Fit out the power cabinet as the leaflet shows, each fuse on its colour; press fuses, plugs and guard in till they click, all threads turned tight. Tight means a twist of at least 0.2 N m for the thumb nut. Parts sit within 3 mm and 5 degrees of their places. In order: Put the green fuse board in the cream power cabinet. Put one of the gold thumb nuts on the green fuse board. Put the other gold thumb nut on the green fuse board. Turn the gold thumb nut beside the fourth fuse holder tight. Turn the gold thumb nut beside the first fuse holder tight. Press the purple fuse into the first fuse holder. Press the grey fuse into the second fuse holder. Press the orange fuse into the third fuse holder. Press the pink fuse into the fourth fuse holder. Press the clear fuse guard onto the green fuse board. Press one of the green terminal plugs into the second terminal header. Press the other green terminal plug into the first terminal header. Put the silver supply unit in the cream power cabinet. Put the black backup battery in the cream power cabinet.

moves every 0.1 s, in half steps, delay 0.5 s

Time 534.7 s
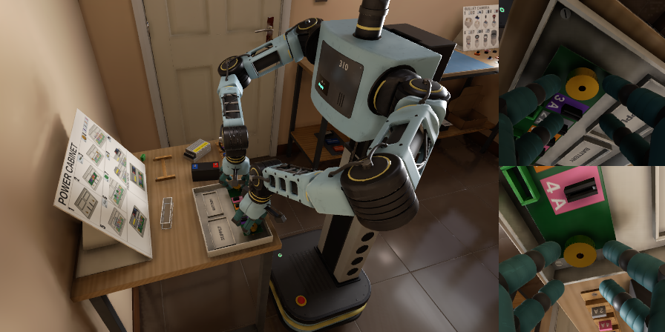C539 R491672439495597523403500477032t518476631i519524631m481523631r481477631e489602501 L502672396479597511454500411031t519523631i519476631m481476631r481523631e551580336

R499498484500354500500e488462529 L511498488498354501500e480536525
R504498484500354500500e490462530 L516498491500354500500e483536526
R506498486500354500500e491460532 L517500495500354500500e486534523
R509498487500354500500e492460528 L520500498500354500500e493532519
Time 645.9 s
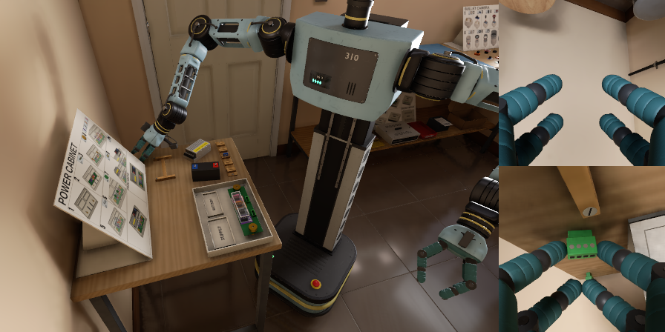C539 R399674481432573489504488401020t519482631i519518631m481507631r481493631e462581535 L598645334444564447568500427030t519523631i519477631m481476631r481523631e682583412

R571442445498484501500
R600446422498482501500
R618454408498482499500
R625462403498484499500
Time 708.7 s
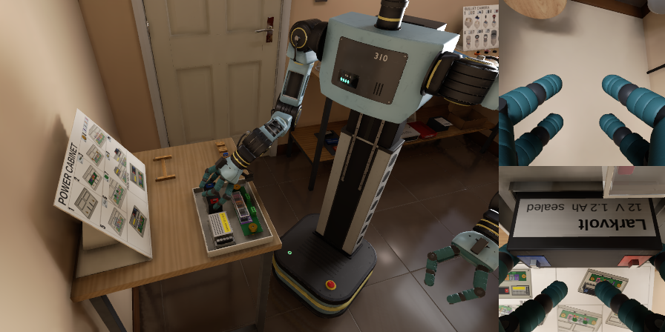C539 R471667422433571479530500405092t519448630i519556630m481519628r481480629e538641503 L601645332438564456558500418030t519523631i519477631m481476631r481523631e695584398

R499492502t500497501m500533502r500469502
R499480502t500505501i500497501r500484499
R501460502t499506501i500494501m500509499r500492499
R502430514r500496499
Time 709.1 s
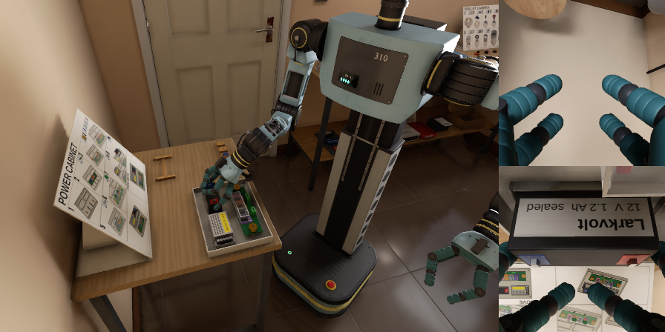C539 R471666422433571479530500405106t519441630i519563630m481519627r481479628e538641503 L602645332438564456558500418030t519523631i519477631m481476631r481523631e695584398

R506398534
R510382566e500502515
R515386596r500499500
R515406612
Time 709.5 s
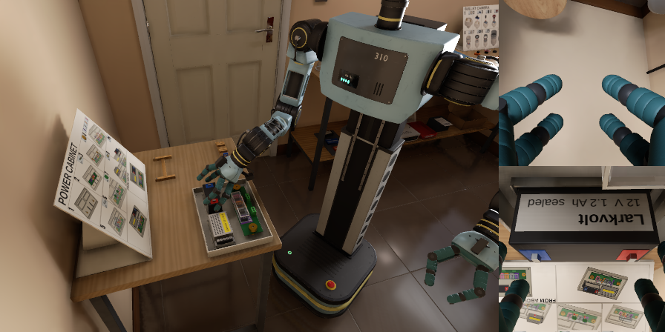C539 R471664422433571479530500405112t519436631i519566631m481558632r481442632e538641502 L602645332438564456558500418030t519523631i519477631m481476631r481523631e695584398

R515430612
R512458595
R511488570
R506504542
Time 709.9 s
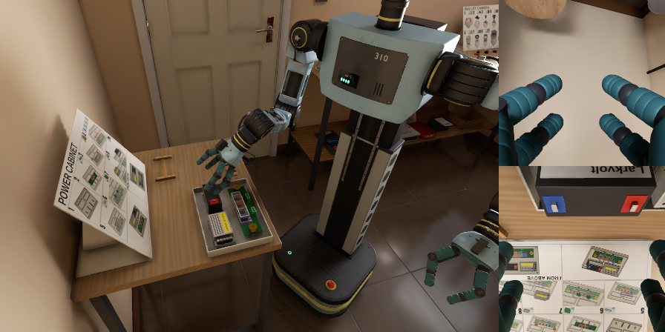C539 R472647428433571478531500405106t518438632i519561631m481560632r481440631e537642504 L601645332438564456558500418030t519523631i519477631m481476631r481523631e695584398

R503508522
hold
hold
hold
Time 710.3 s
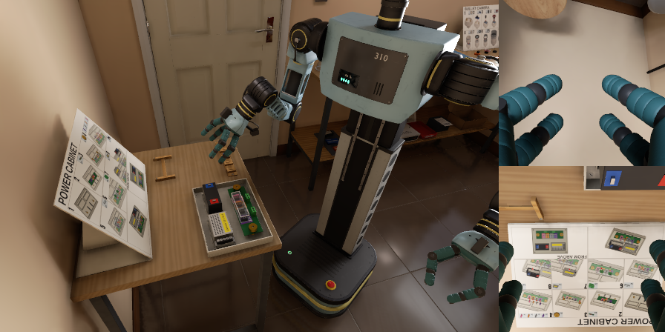C539 R475636446433571478531500405106t518438632i519561631m481560632r481439631e540642514 L602645332438564456558500418030t519523631i519477631m481476631r481523631e695584398

hold
hold
hold
hold
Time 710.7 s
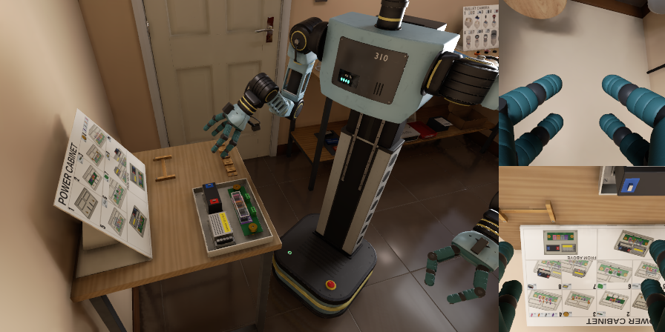C539 R475637449433571479531500405106t518438632i519561631m481560632r481439631e541642517 L602645332438564456558500418030t519523631i519477631m481476631r481523631e695584398

hold
hold
hold
hold
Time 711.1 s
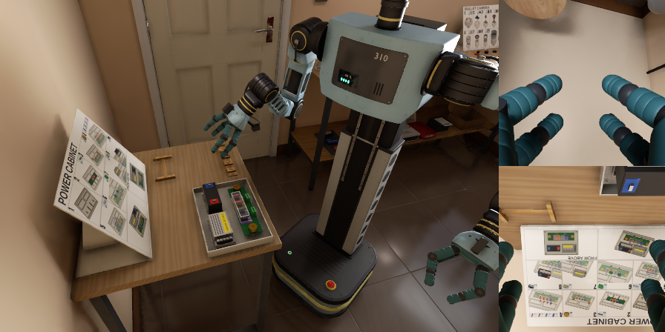C539 R475637449433571479530500405106t518438632i519561631m481560632r481439631e541642517 L602645332438564456558500418030t519523631i519477631m481476631r481523631e695584398

hold
hold
hold
hold
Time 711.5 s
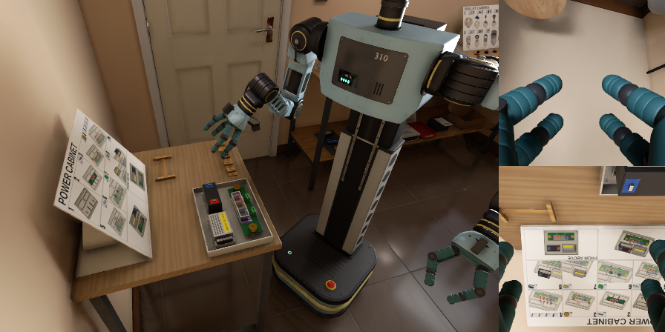C539 R475637449433571479530500405106t518438632i519561631m481560632r481439631e541642517 L602645332438564456558500418030t519523631i519477631m481476631r481523631e695584398

done
